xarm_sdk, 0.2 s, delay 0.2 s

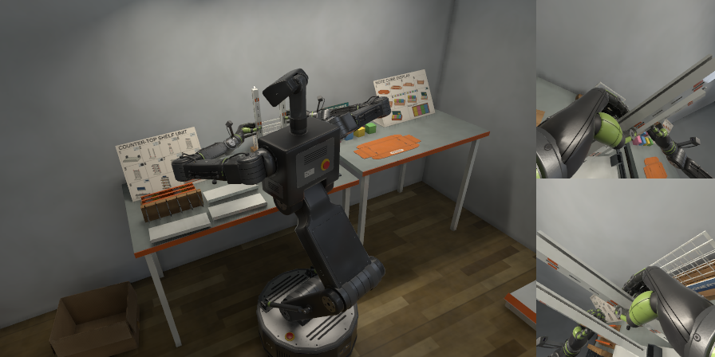R 470 -311 1053, 27 96 0, 96 -27 -2, 24, tips 15 26 124, 20 65 125, 3 65 125, -12 65 121, -27 61 109. L 480 -141 1050, -25 -97 0, -97 25 3, 24, tips 16 -25 124, 20 -64 126, 4 -64 125, -12 -64 121, -27 -61 109. Base. Camera -894 834 1798, 68 -50 -53, -63 -77 -7
right.set_servo_cartesian([469.6, -311.0, 1052.8, -99.1, -88.6, -6.6])
right.set_gripper_position(214)
right.move_thumb(15.2, 26.0, 124.2)
right.move_index(20.2, 65.2, 125.5)
right.move_middle(3.5, 65.3, 125.3)
right.move_ring(-12.4, 65.0, 121.2)
right.move_little(-27.3, 61.0, 108.7)
left.set_servo_cartesian([479.8, -140.9, 1050.3, 88.3, -88.5, -12.5])
left.set_gripper_position(214)
left.move_thumb(16.2, -25.0, 124.3)
left.move_index(19.9, -64.1, 125.5)
left.move_middle(3.8, -64.2, 125.2)
left.move_ring(-12.4, -63.7, 121.2)
left.move_little(-27.2, -61.0, 108.7)
base.move(0.0, 0.0, 0.0)

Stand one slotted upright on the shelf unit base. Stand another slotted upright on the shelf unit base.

right.set_servo_cartesian([412.8, -389.6, 1046.3, -104.0, -88.1, -1.2])
right.set_gripper_position(85)
right.move_thumb(16.3, 54.1, 115.2)
right.move_index(20.0, 49.4, 120.4)
right.move_middle(4.1, 57.1, 122.3)
right.move_ring(-12.4, 62.0, 120.2)
right.move_little(-26.9, 60.7, 108.4)
left.set_servo_cartesian([476.4, -143.1, 1050.6, 93.0, -88.5, -17.1])
left.set_gripper_position(84)
left.move_thumb(18.2, -54.0, 114.3)
left.move_index(19.8, -46.8, 119.6)
left.move_middle(4.2, -57.8, 122.9)
left.move_ring(-12.3, -60.7, 120.8)
left.move_little(-27.1, -61.4, 109.3)
